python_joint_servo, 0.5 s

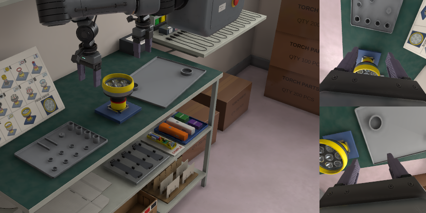R joints 90 20 -113 119 -70 -10 8, 333 -73 234, 0 -1 -100, -2 -100 1, 70. L joints 89 59 -114 127 -70 -15 64, 338 274 234, 0 0 -100, 100 -1 0, 70. Torso joints 592. Base. Camera -791 1467 1125, 47 -71 -53, -82 -57 4
right.servo_j([1.569, 0.344, -1.970, 2.070, -1.226, -0.183, 0.144])
right.gripper.move(0.070)
left.servo_j([1.557, 1.033, -1.988, 2.214, -1.219, -0.261, 1.121])
left.gripper.move(0.070)
torso.move(0.592)
base.move(0.000, 0.000, 0.000)

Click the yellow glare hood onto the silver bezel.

finish()
